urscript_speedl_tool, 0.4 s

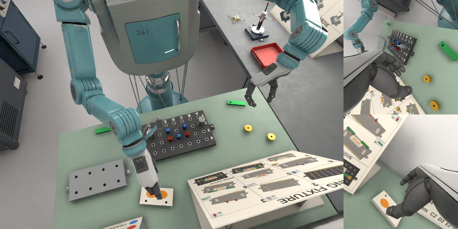R -70 607 111, 19 97 -14, 22 -18 -96, 44, tips 15 6 124, 15 87 125, 6 43 74. L 288 558 374, 16 91 -39, 99 -13 10, 38, tips 15 -20 125, 23 -74 125, 6 -73 125. Base. Camera 719, -4 86 50, 100 4 0

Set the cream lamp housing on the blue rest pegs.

speedl(in_tool([-0.034, 0.077, 0.035, 0.23, 0.06, 0.58]), a=5) # right
rq_move(138) # right
set_thumb([0.000, 0.000, 0.000]) # right
set_index([0.000, 0.000, 0.000]) # right
set_middle([0.000, 0.000, 0.000]) # right
speedl(in_tool([0.000, 0.000, 0.000, 0.00, 0.00, 0.00]), a=5) # left
rq_move(153) # left
set_thumb([0.000, 0.000, 0.000]) # left
set_index([0.000, 0.000, 0.000]) # left
set_middle([0.000, 0.000, 0.000]) # left
set_base([0.000, 0.000, 0.000])
